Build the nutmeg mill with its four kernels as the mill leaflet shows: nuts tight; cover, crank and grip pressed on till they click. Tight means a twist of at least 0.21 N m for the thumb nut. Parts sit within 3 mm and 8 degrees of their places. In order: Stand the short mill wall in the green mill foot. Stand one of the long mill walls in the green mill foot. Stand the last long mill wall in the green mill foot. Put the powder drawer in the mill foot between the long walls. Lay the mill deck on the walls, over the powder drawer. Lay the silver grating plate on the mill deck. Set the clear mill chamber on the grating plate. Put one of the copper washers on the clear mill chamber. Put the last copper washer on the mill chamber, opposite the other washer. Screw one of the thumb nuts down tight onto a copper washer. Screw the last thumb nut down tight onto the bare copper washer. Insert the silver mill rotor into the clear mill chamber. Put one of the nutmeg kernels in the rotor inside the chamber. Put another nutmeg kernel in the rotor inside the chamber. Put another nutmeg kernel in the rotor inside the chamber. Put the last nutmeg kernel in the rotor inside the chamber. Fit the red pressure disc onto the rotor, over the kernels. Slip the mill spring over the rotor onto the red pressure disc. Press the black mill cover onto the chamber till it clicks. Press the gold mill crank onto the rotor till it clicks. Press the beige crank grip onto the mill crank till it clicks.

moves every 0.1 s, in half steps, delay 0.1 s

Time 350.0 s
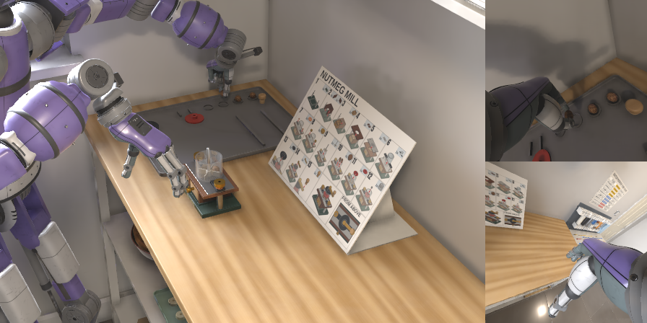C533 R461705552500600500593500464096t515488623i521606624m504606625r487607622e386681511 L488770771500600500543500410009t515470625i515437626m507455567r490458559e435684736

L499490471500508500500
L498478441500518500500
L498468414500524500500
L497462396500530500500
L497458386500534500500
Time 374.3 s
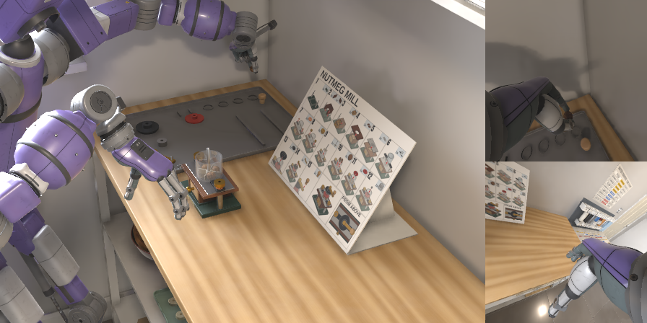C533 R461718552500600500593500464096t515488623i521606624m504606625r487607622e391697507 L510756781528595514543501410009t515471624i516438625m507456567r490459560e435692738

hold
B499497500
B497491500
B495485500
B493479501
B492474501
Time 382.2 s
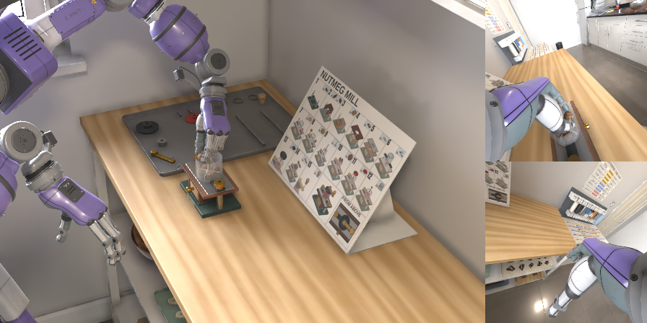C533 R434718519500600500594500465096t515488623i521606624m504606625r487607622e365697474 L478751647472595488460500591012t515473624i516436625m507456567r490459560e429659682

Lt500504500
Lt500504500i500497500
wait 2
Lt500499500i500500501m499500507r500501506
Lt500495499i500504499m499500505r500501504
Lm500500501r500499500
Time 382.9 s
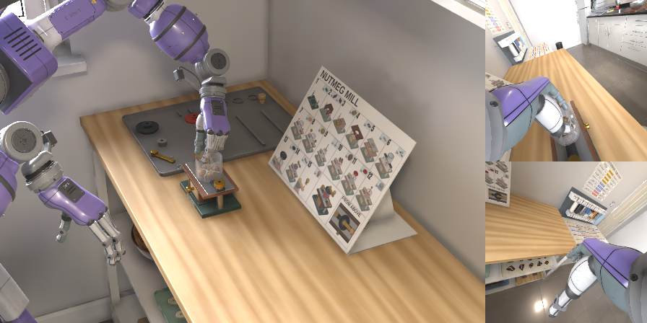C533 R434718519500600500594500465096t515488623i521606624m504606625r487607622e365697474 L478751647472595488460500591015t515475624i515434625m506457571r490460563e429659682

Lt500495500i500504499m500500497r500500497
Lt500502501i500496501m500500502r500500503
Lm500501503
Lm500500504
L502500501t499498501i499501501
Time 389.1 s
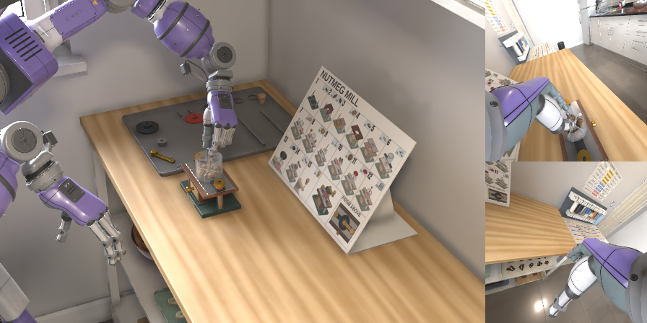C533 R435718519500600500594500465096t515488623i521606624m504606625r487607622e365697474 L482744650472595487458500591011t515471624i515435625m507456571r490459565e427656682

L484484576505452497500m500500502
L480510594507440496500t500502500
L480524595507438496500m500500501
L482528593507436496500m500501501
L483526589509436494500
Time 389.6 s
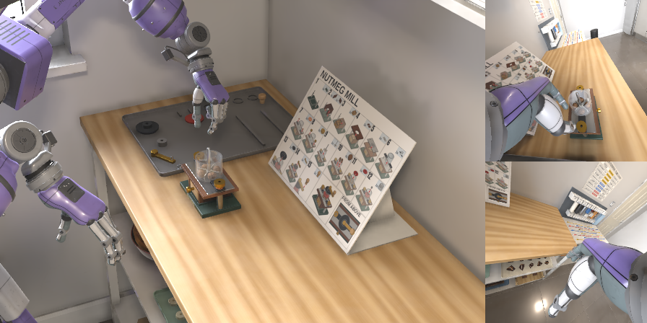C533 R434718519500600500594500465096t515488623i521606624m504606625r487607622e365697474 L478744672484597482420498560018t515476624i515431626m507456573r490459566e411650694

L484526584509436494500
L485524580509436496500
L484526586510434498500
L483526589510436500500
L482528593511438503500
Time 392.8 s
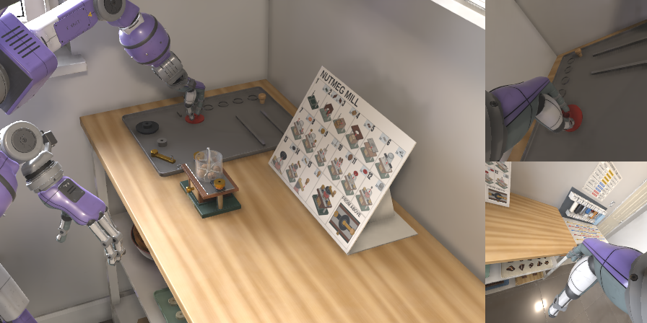C533 R434718519500600500594500465096t515488623i521606624m504606625r487607622e365697474 L467778748500600500449500414006t515469624i515439626m506457574r490460566e416673699

Lt501494498i501506498r500500497
Lt501492498i501507498r500500497
Lm500500497r500500497
Lm500500497r500500497
Lm500500497r500500497
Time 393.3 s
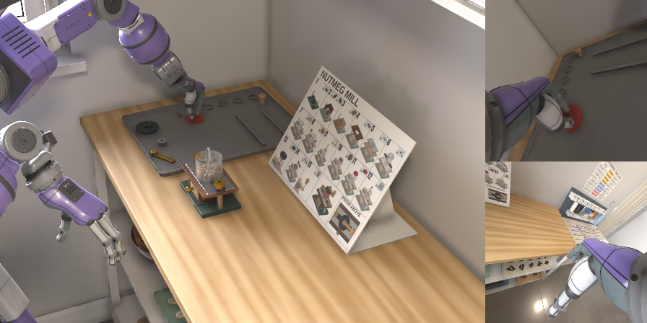C533 R434718519500600500594500465096t515488623i521606624m504606625r487607622e365697474 L467778748500600500449500414004t515468624i516440625m506456570r490460562e416673699

Lm500500497r500500497
hold
Lm500500497r500499498
hold
L500498500m500500497r500499498
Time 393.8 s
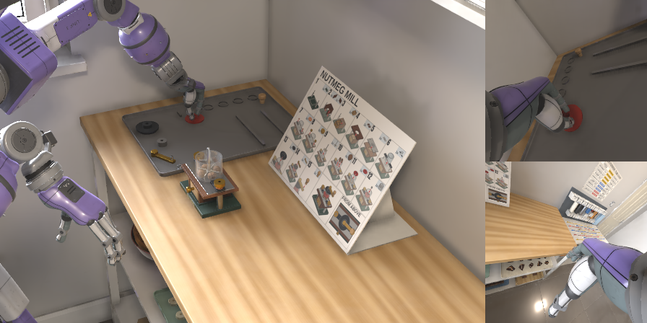C533 R434718519500600500594500465096t515488623i521606624m504606625r487607622e365697474 L467778748500600500449500414004t515468624i516440625m506456566r490459558e416673699

L500486500
L500474500
L502464500i501507498m500499499r500498499
L500462500e514466480
L500474500500498500500e513478485
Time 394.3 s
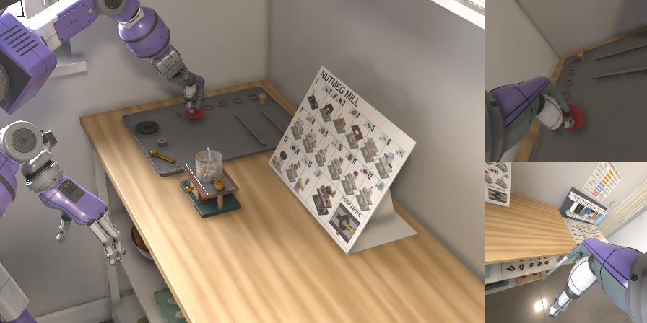C533 R434718519500600500594500465096t515488623i521606624m504606625r487607622e365697474 L467771748500600500449500414005t515467624i516440625m506455563r490457556e418666696

Le506492492
L498502500500500500500
L500500500
hold
L501494498
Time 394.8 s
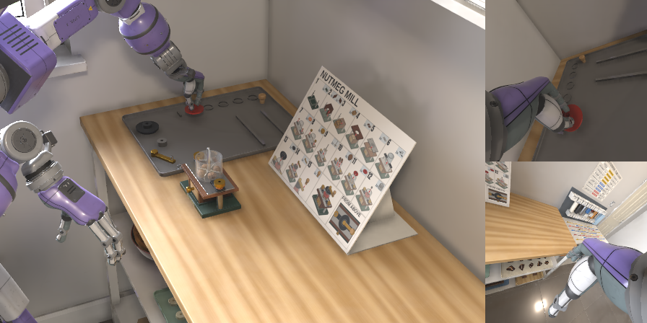C533 R434718519500600500594500465096t515488623i521606624m504606625r487607622e365697474 L467770748500600500449500414005t515467624i516440625m506455563r490457556e418665696

L503472489
L504448474500502500500
L508442438500508500500
L511446403498510500500e482428476
L515448385498512500500e488430466
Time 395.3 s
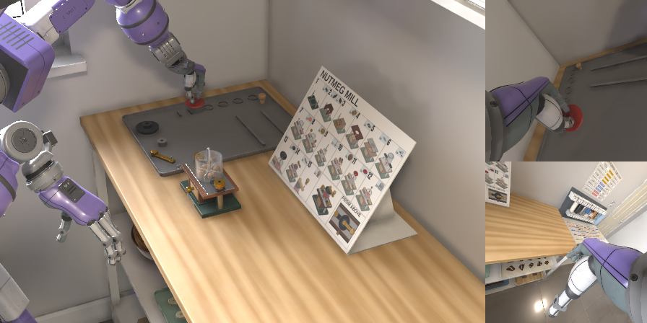C533 R434718519500600500594500465096t515488623i521606624m504606625r487607622e365697474 L469758736501600500445500416005t515467624i516440625m506455563r490457556e415652691

L515452385499514502500e492438461
L516456381499514502500e496444458
L518462378498514500500e492456469
L517468374498516500500e480474495
L517472374498516500500e478492512
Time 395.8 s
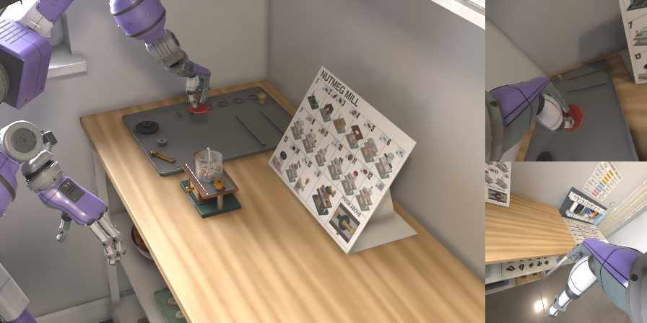C533 R434718519500600500594500465096t515488623i521606624m504606625r487607622e365696474 L474747704501600499435500424005t515467624i516440625m506455563r490457556e412639684

L517476374498514500500e491500506
L519482376499512502500e509510502
L519486374499512502500e521514495
L519488376498512500500
L517492383498512500500e538516478
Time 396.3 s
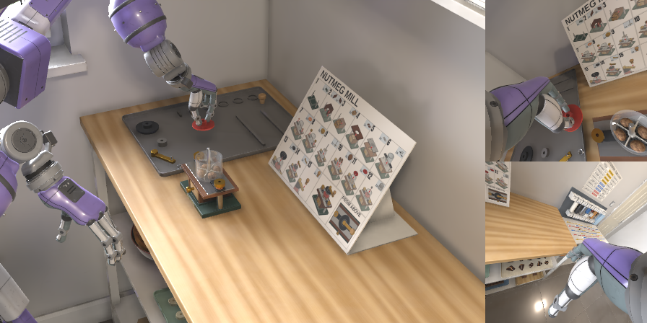C533 R434718519500600500594500465096t515488623i521606624m504606625r487607622e365697474 L479742670500600499426499432005t515467624i516440625m506455563r490457556e415641683

L514492389498510500500e539516476
L512494413498508500500t502493498e534514477
L511496444498506499500e522514488
L505500470e512514499
L502500491
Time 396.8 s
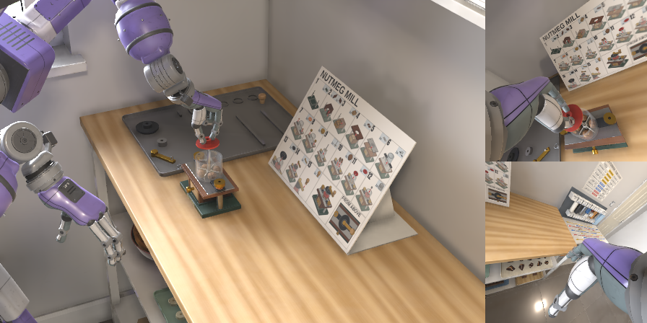C533 R434718519500600500594500465096t515488623i521606624m504606625r487607622e365697474 L482740650500600498422499437005t516467624i516440625m506455563r490457556e422644678

hold
hold
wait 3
L500502498
L499506496
L500508500
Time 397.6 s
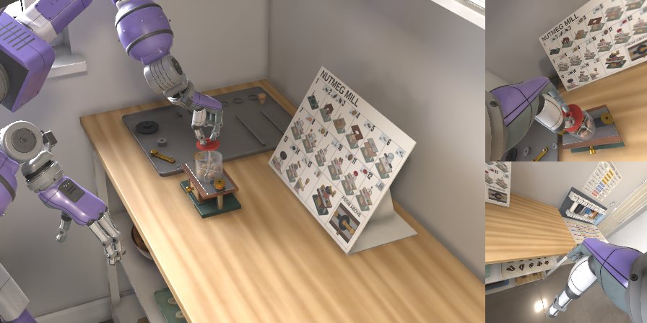C533 R434718519500600500594500465096t515488623i521606624m504606625r487607622e365696474 L482741649500600498422499437005t517467624i516440625m506455563r490457556e423645679

L500506502
L501506504
L501506504
L501506504
L500506502
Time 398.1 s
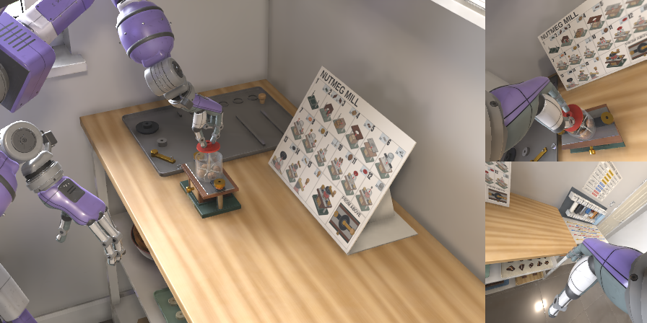C533 R434718519500600500594500465096t515488623i521606624m504606625r487607622e365696474 L482743650500600498422499437005t517467624i516440625m506455563r490457556e424646679

L500506500
L500506498
hold
L500502500
Lt500493498
hold
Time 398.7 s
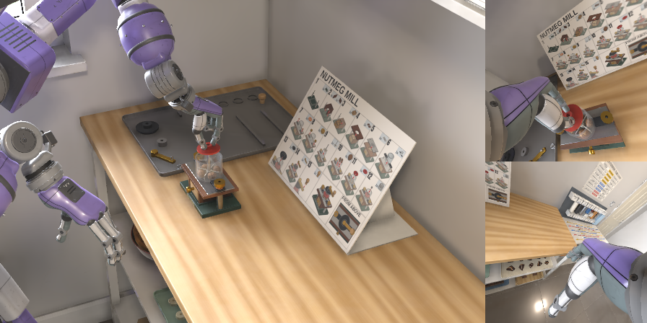C533 R434718519500600500594500465096t515488623i521606624m504606625r487607622e365696474 L482744650500600498422499437005t517467624i516440625m506455563r490457556e424647678

L500502500
L500514500
L500526500
L500532500
L500530500
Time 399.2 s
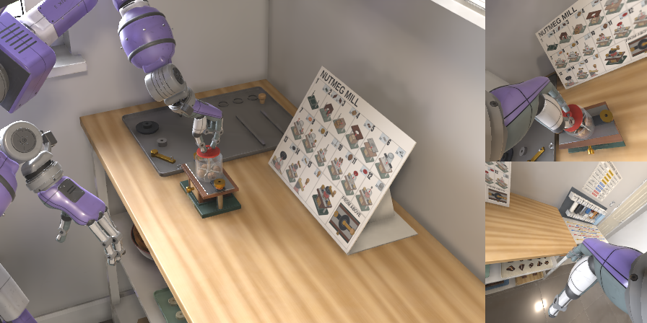C533 R434718519500600500594500465096t515488623i521606624m504606625r487607622e365696474 L482748650500600498422499437005t516467624i516440625m506455563r490457556e427649678

L500528500
L500522500498500500500
L500514500
hold
hold
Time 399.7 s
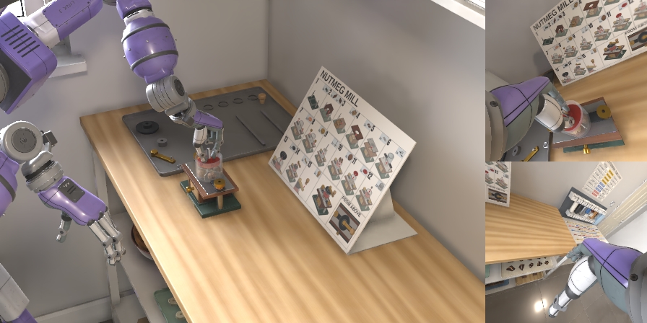C533 R434718519500600500594500465096t515488623i521606624m504606625r487607622e365696474 L482754650499600497422498437005t516467624i516440625m506455563r490457556e429652677

hold
Lt500497499i501504499
Lt500499500i500501500
L500502500t500501500i500499500
Lt500501500i499498500
Lt500502500i500498500
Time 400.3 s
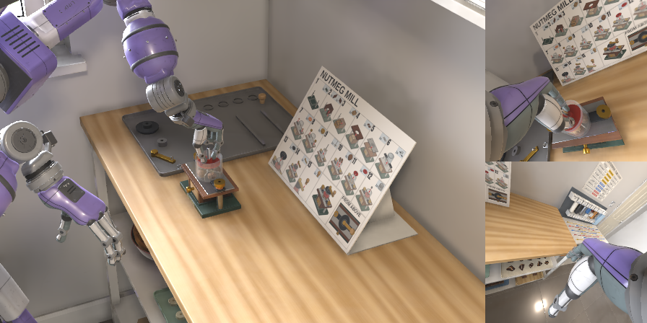C533 R434718519500600500594500465096t515488623i521606624m504606625r487607622e365696474 L482754650499600497422498437006t516469624i516439625m506455563r490457556e429652677

Lt500502500i500498500
Li500498500m500500502r500501502
L498496500t500502500i500497500m500501505r500501505
L492476510t499503500i499496500m500501504r500501505
L484460527502504500500m500501506r500501505e462474528
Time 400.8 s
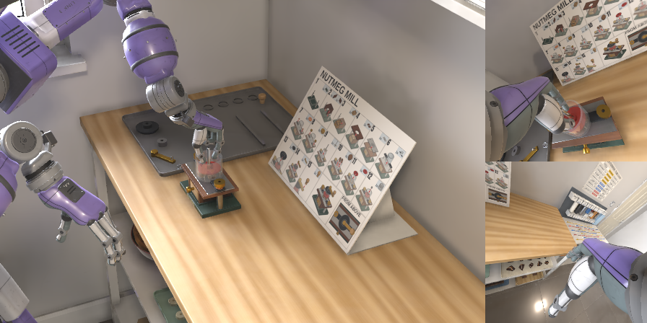C533 R435718519500600500594500465096t515488623i521606624m504606625r487607622e365696474 L481753650499600497422498437011t516472624i516435625m506456566r490458559e427651679

L465474558502510500500m500500505r500501505e440484556
L444502584504516499500t500501500m500500505r500501504e424502576
L437536589502516500500m500500502r500501503e433518570
L440560585502514501500m500500502e449526554
L447570577502510501500e465530542
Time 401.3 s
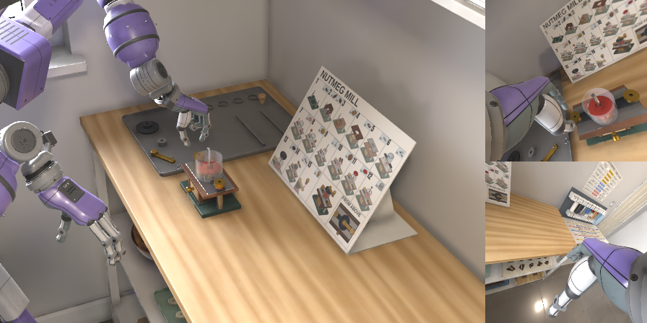C533 R434718519500600500594500465096t515488623i521606624m504606625r487607622e365697474 L471751666500600499416500445014t515474624i515432625m506457573r490459565e413651692

L454570565502506500500e478532530
L465556550502504500500e487528522
L476540535
L490518519
L497508505500500500500
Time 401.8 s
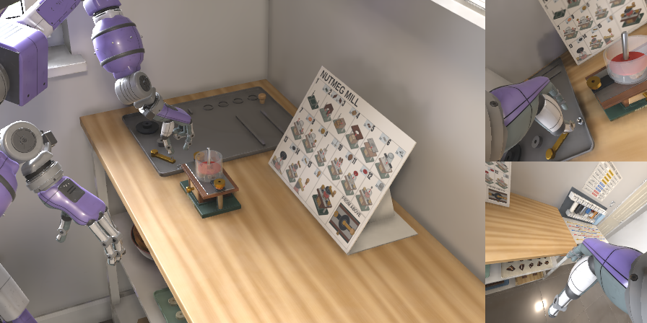C533 R434718519500600500594500465096t515488623i521606624m504606625r487607622e365697474 L460767681500600500413500451014t515474624i515432625m506457574r490460566e407658700

hold
hold
hold
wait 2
L504520493
L506538484502502500500
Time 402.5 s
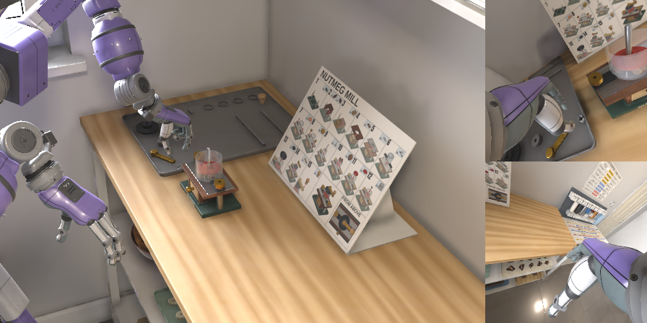C533 R434718519500600500594500465096t515488623i521606624m504606625r487607622e365697474 L460769681500600500413500451014t515474624i515432625m506457574r490460566e407661701

L505542486
L502532493500500500500t500498500i500503500
L501526498t500496500i500505500
L501522498
L500516500t500496500i501505500
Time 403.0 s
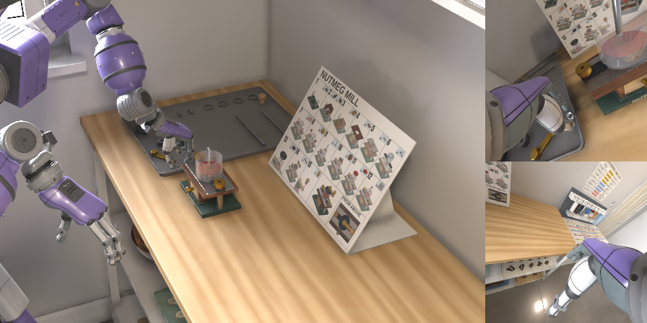C533 R434718519500600500594500465096t515488623i521606624m504606625r487607622e365697474 L461778679500600500413500451009t515471624i515436625m506457574r490460566e407673705

Lt500497500i501505500
Lt500497500i501505500
Lt500497500i500505500
Lt500499500i500502500
Lt500495499i500505498m500500499r500500499
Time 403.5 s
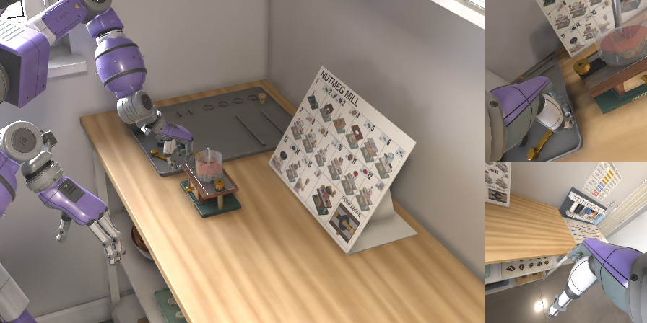C533 R434718519500600500594500465096t515488623i521606624m504606625r487607622e365697474 L461779679500600500413500451004t515468625i516441626m506457574r490460566e407674705

Lt500493498i501507497m500500497r500500497
Lt500491498i501508498
Lt501492498m500500497r500500497
Lm500500497r500500497
Lm500500497
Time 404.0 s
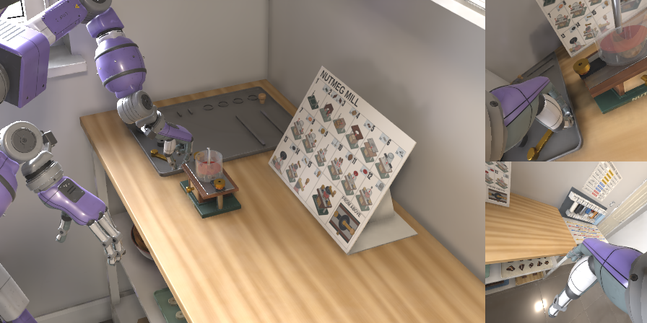C533 R434718519500600500594500465096t515488623i521606624m504606625r487607622e365697474 L461779679500600500413500451003t514467624i516442626m507457570r490460562e407674705

Lm500500497r500500497
hold
Lm500500497r500499498
L500498500
L500486498
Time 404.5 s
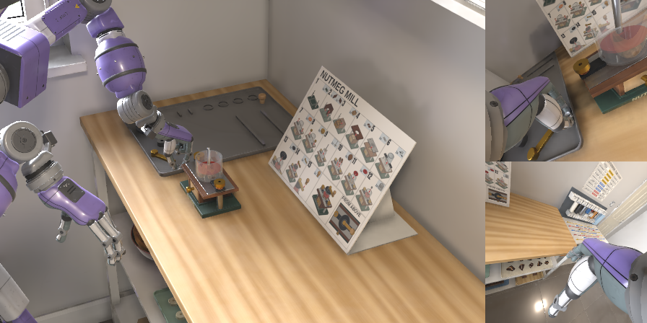C533 R434718519500600500594500465096t515488623i521606624m504606625r487607622e365697474 L461779679500600500413500451003t515467624i516442626m507456565r490459558e407674705

L500474498t502492498m500499499r499499499
L500464500
L500462500
L500478500
L500494500
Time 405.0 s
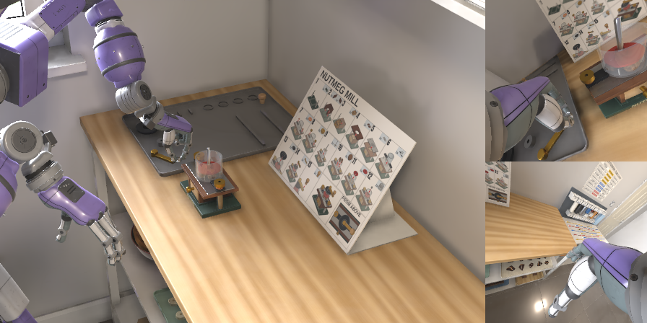C533 R434718519500600500594500465096t515488623i521606624m504606625r487607622e365697474 L461771679500600500413500451004t515467624i516442626m507455564r489458557e407665702

hold
hold
hold
L503470495e503464487
L509438487500502500500e502434473
L523418468500504500500e500428467
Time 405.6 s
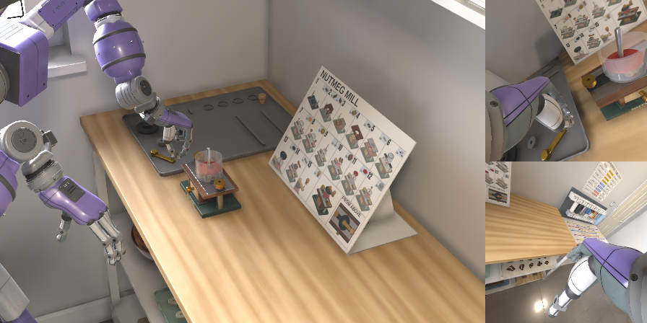C533 R434718519500600500594500465096t515488623i521606624m504606625r487607622e365697474 L461767679500600500413500451004t515467624i516442626m507455564r489458557e408662701

L537414448500504500500e508434459
L549416430500506500500e519442452
L553430423500506502500e529454450
L557446422500508502500e538468445
L557462422500508500500e544480446
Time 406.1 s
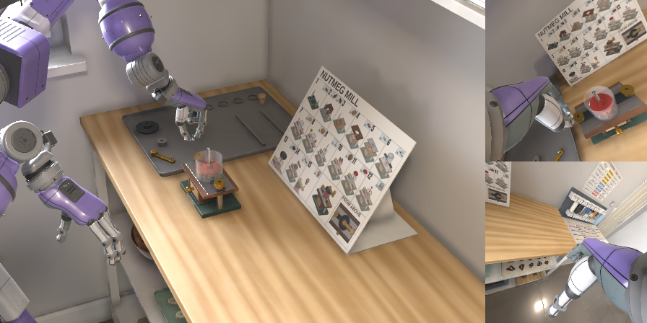C533 R434718519500600500594500465096t515488623i521606624m504606625r487607622e365697474 L475744660500600501410500457004t515467624i516442626m507455564r489458557e414643687

L546478435498506500500e538490454
L534488453e529494466
L517496477498502499500
L505498495500502498500
hold
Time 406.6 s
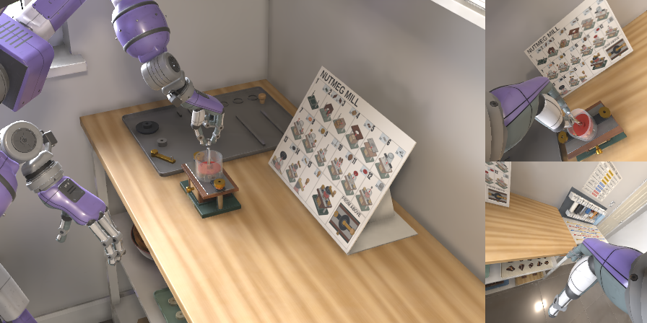C533 R434718519500600500594500465096t515488623i521606624m504606625r487607622e365696474 L482741649500600500408500460004t515467624i516442626m507455564r489458557e420642679

L500500500
hold
hold
hold
L498502499
L497506497
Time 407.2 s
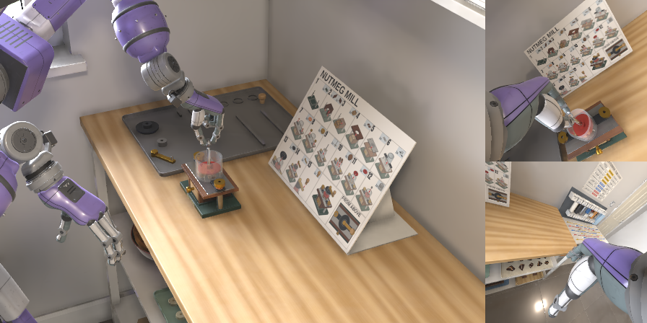C533 R434718519500600500594500465096t515488623i521606624m504606625r487607622e365696474 L482741649500600500408500460004t515467624i516442626m507455564r489458557e420642679

L500508498
L500506500
L500506502
L501506504
L503506503
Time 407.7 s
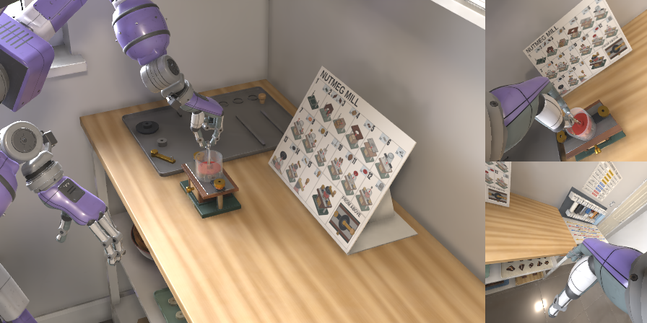C533 R434718519500600500594500465096t515488623i521606624m504606625r487607622e365696474 L482743649500600500408500460004t515467624i516442626m507455564r489458557e421643679

L503506503
L500506500
L500506498
L500504498
hold
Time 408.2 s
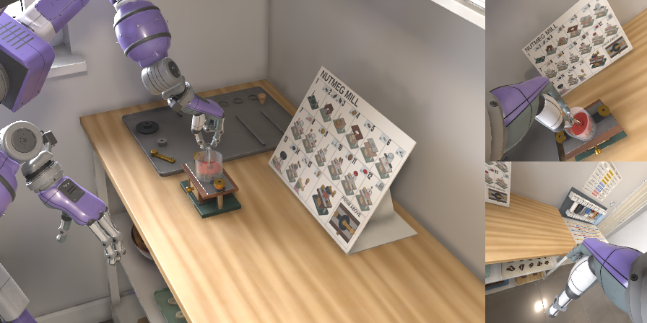C533 R434718519500600500594500465096t515488623i521606624m504606625r487607622e365696474 L482745650500600500408500460004t515467624i516442626m507455564r489458557e422644679

hold
hold
L500518500
L500536500
L500540500
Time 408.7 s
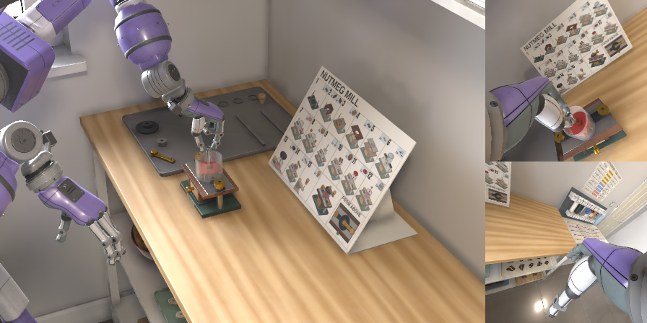C533 R434718519500600500594500465096t515488623i521606624m504606625r487607622e365696474 L482749649500600500408500460004t515467624i516442626m507455564r489458557e424647679

L500532500
L500518500
hold
hold
Lt500494498i501506498
L500502500t500498499i500502499
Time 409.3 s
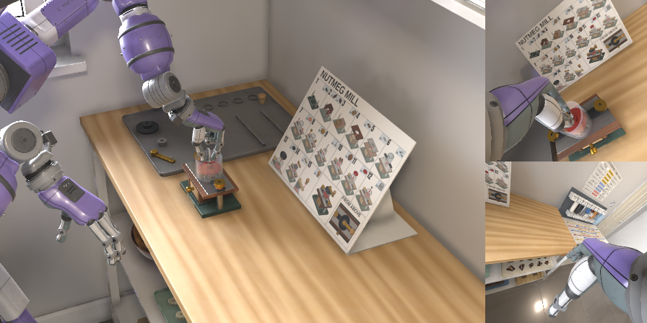C533 R434718519500600500594500465096t515488623i521606624m504606625r487607622e365696474 L482753649500600500408500460004t515467624i516442626m507455564r489458557e426651680

Lt500501500i500499500
hold
Lt501502500i500498500
Lt500502500i499497500
Lt500504500i499496500
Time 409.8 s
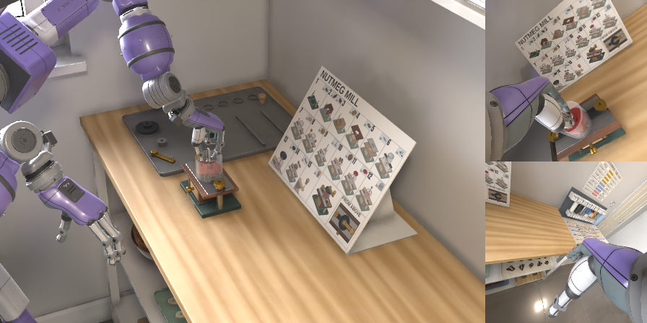C533 R434718519500600500594500465096t515488623i521606624m504606625r487607622e365696474 L482753649500600500408500460006t515469624i516440626m507455564r489458557e426651680

Lt500502500i499495500m500500502r500501503
Lt501500500i500497500r500501505
Lt500499500m500502505r500501506
Lm500501504r501501505
hold
